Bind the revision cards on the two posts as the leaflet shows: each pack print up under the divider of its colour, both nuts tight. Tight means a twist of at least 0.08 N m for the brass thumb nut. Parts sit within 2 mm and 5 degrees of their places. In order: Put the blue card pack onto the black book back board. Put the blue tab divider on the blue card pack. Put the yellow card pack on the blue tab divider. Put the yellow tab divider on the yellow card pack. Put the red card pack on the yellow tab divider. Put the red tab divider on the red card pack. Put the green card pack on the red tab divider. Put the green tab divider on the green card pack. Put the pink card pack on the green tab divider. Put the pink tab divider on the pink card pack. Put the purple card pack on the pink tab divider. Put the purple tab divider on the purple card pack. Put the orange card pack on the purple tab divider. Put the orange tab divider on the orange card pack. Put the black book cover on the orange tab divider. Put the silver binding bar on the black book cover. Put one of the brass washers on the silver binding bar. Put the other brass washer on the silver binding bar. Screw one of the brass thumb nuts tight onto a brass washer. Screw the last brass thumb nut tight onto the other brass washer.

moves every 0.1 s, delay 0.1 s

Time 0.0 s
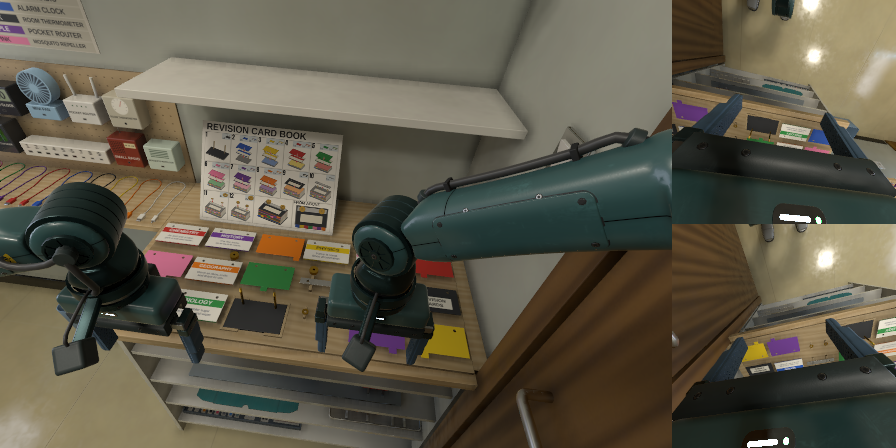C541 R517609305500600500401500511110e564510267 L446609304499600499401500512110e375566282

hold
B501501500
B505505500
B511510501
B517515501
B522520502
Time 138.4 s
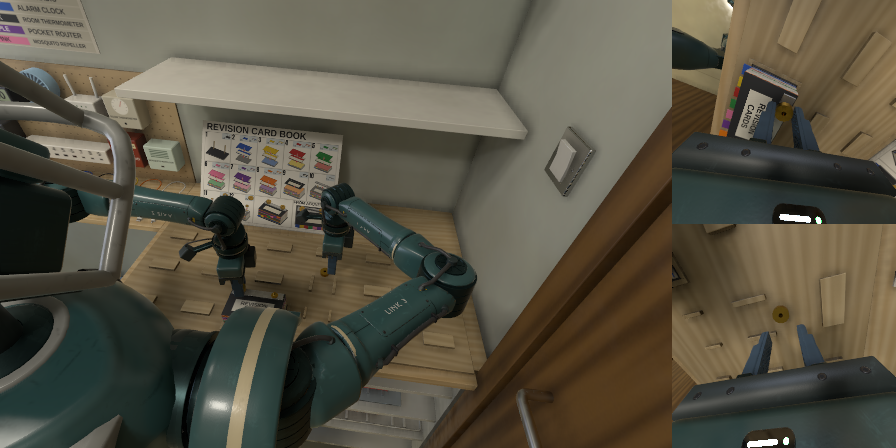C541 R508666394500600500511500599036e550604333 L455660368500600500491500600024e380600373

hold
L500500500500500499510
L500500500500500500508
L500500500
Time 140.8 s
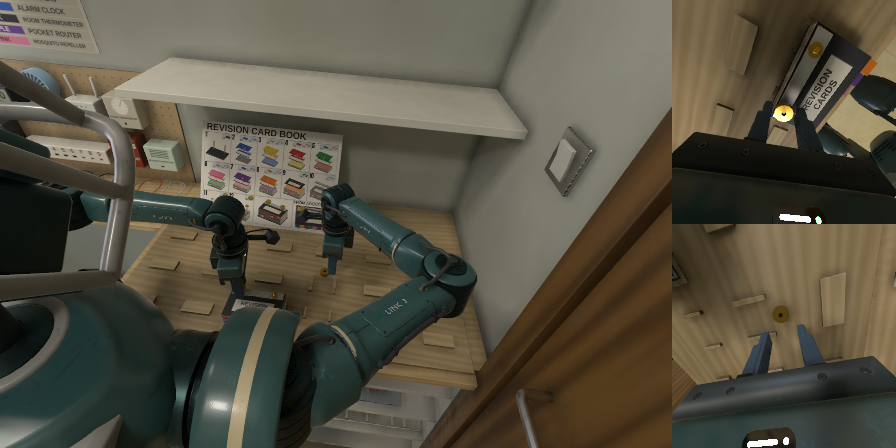C541 R508666394500600500511500599036e550605333 L455660368500600499530499405032e380606373

L500500500500443500500
L500500500500442500500
L500500500500443500500
L500500500500443500500
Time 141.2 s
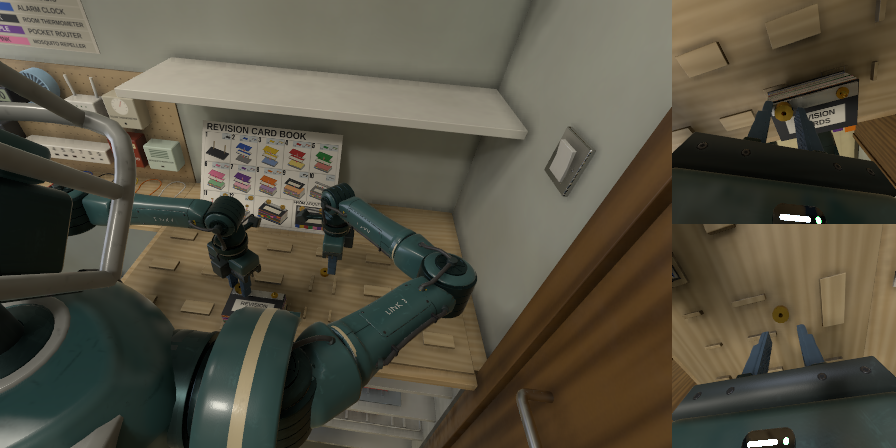C541 R508666394500600500511500599036e550605333 L455660368500600499591500459032e379608372

L500500500500442500500
L500500500500443501500
L500500500500443500500
L500500500500446500500
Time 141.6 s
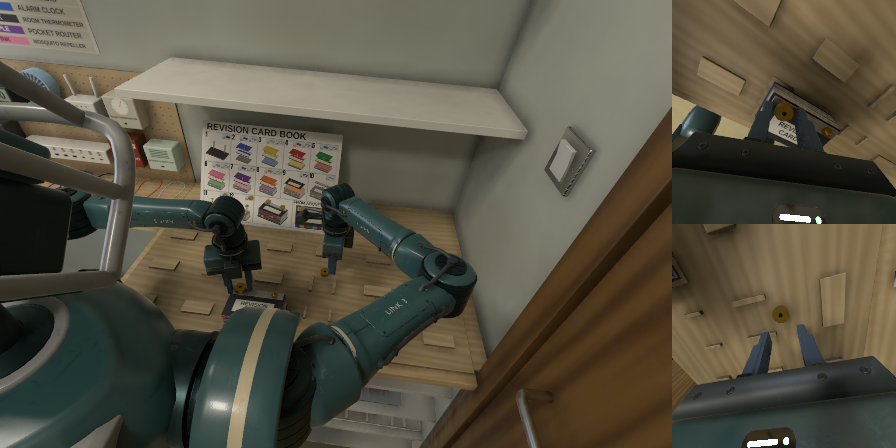C541 R508666394500600500511500599036e550605333 L455660368500600500592500540032e380610372

L499500500499466500500
L500500500499487500500
hold
L500500500500500500488
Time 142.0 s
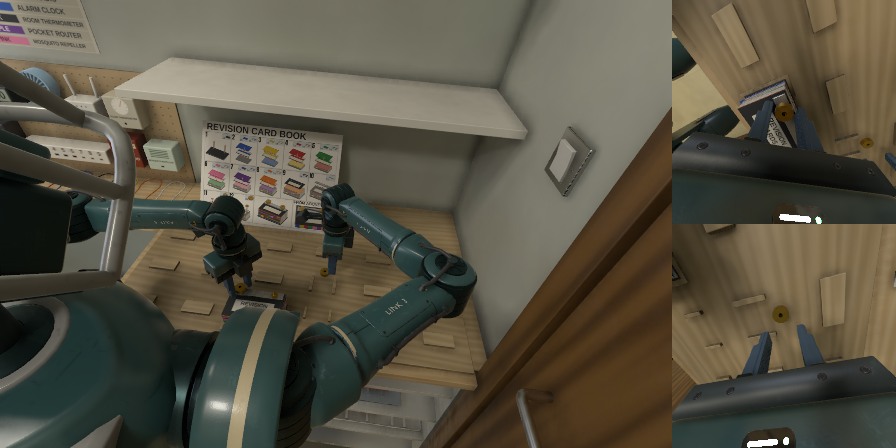C541 R508666394500600500511500599036e550605333 L455660368500600499568501574032e380611372

hold
hold
hold
L500500500500504500500
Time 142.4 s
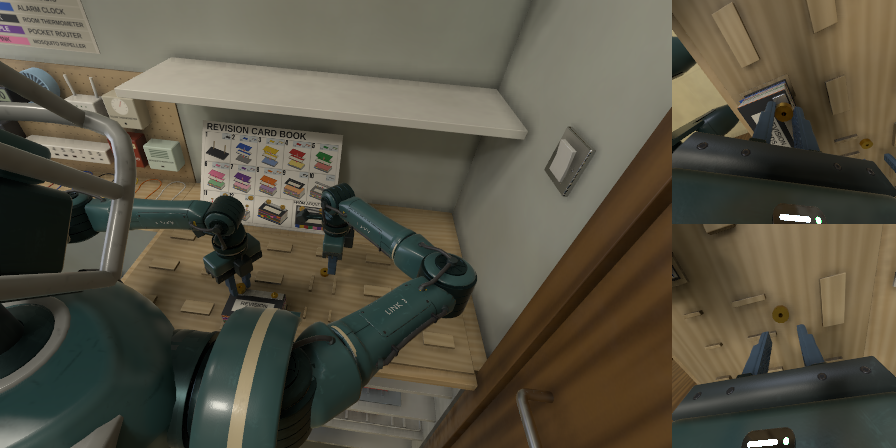C541 R508666394500600500511500599036e550605333 L455660368500600499568500573025e380611372

L500500500500524500493
L500500500500545500504
L500500500501555500500
L500500500501557500500
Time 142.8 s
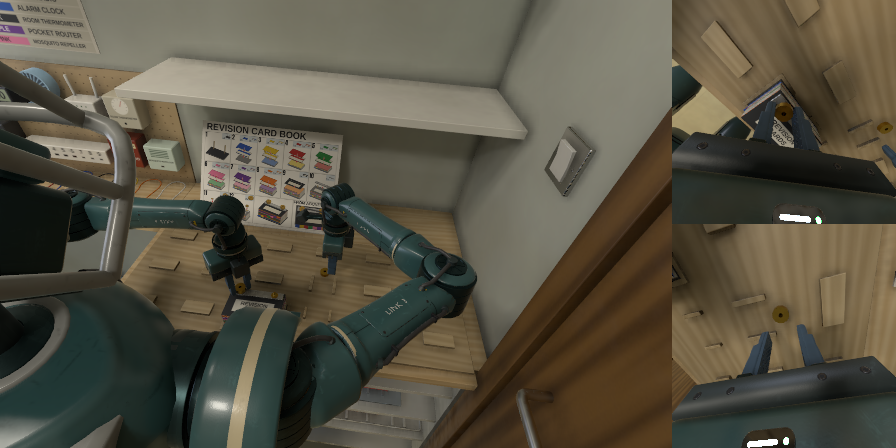C541 R508666394500600500511500599036e550605333 L455660368500600499592500538024e380609372

L500500500500557500500
L500500500500557500500
L500500500500557499500
L500500500500558499500
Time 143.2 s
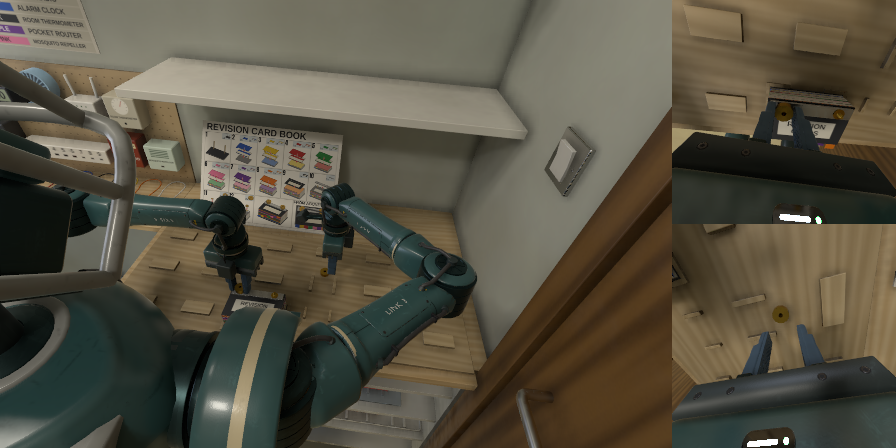C541 R508666394500600500511500599036e550605333 L455660368500600500590500457024e380607372

L500500500500558500500
L500500500500557500500
L500500500500557500500
L500500500500558499500
